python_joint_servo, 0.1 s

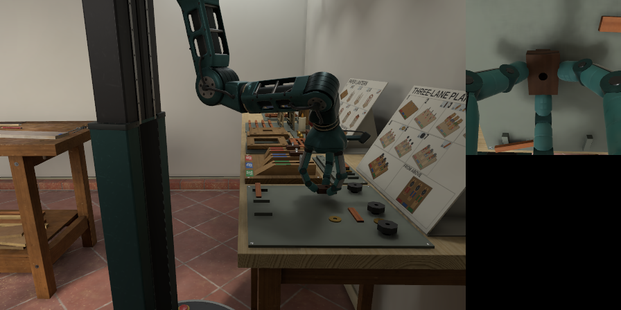R joints 22 6 91 40 -98 91, 410 -56 36, 0 0 -100, -30 -95 0, 29, tips 0 -25 152, 21 12 152, -18 10 151. Torso joints 841. Base. Camera 356 -823 321, -21 94 -26, 98 21 -1
arm.servo_j([0.380, 0.097, 1.583, 0.705, -1.702, 1.583])
arm.gripper.move(0.029)
arm.move_thumb(0.000, -0.025, 0.152)
arm.move_index(0.021, 0.012, 0.152)
arm.move_middle(-0.018, 0.010, 0.151)
torso.move(0.841)
base.move(0.000, 0.000, 0.000)

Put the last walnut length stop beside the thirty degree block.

arm.servo_j([0.317, 0.043, 1.732, 0.710, -1.728, 1.699])
arm.gripper.move(0.015)
arm.move_thumb(0.000, -0.018, 0.150)
arm.move_index(0.013, 0.005, 0.149)
arm.move_middle(-0.014, 0.008, 0.150)
base.move(0.000, 0.000, 0.001)
